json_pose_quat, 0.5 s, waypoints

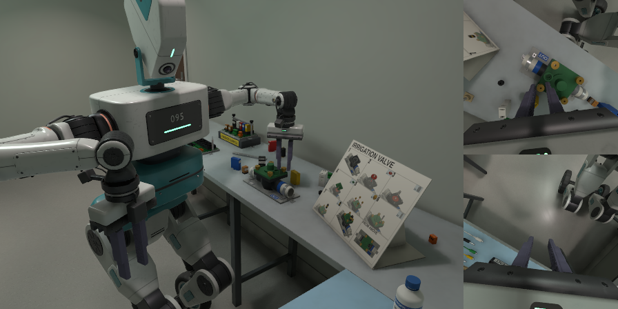R 345 -311 147, 0 0 -100, -17 99 0, 39. L 255 419 101, 0 0 -100, -92 -40 0, 26. Base. Camera 881 -604 616, -61 70 -36, 76 65 -2
{"right": {"position": [0.345, -0.311, 0.147], "rotation": [0.002, -0.085, 0.996, 0.000], "gripper": 0.039}, "left": {"position": [0.255, 0.419, 0.101], "rotation": [0.001, 0.837, -0.547, 0.000], "gripper": 0.026}, "base": [0.000, 0.000, 0.000]}

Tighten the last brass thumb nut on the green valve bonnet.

{"left": {"position": [0.255, 0.419, 0.102], "rotation": [0.001, 0.832, -0.555, -0.001], "gripper": 0.014}}
